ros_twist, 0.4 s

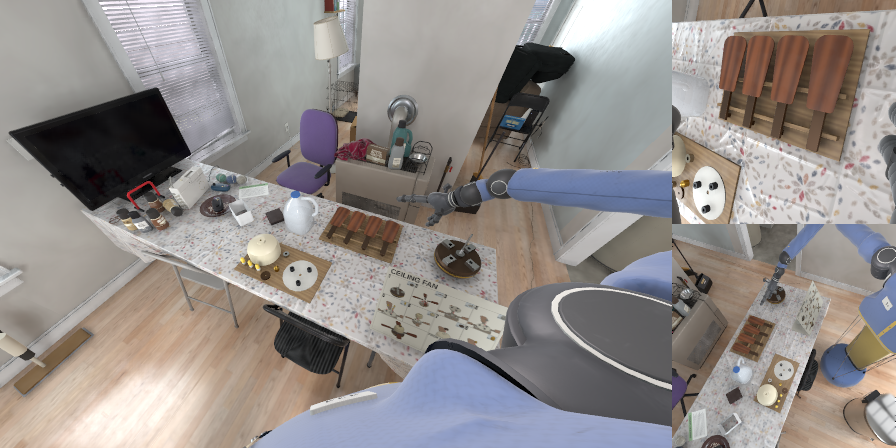R 671 -650 1062, 63 18 -76, -49 -67 -56, 152, tips 0 -92 177, 15 90 178, -15 90 178. Base. Head -23 46. Camera 128 -43 1741, 64 -27 -72, -39 -92 -1

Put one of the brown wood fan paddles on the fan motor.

twist: {linear: {x: 0.086, y: 0.116, z: -0.015}, angular: {x: -0.16, y: 0.24, z: -0.04}}
gripper: {position: 0.152}
thumb: {thumb_x: 0.000, thumb_y: 0.000, thumb_z: 0.000}
index: {index_x: 0.000, index_y: 0.000, index_z: 0.000}
middle: {middle_x: 0.000, middle_y: 0.000, middle_z: 0.000}
cmd_vel: {linear: {x: 0.000, y: 0.000}, angular: {z: 0.000}}
head: {pan: 0.00, tilt: 0.00}
